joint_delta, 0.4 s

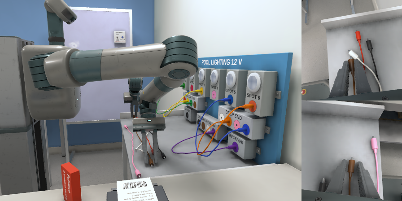R joints 99 30 -124 131 -95 92 16, 414 -262 18, -4 -50 -86, -100 9 0, 26. L joints 102 33 -118 135 -94 98 8, 420 271 66, 2 50 -86, 100 -4 0, 14. Torso joints 644. Base. Camera 259 -982 388, 21 96 -18, 98 -21 0

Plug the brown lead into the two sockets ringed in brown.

R496504496499493498497474 L500500500499500500500487
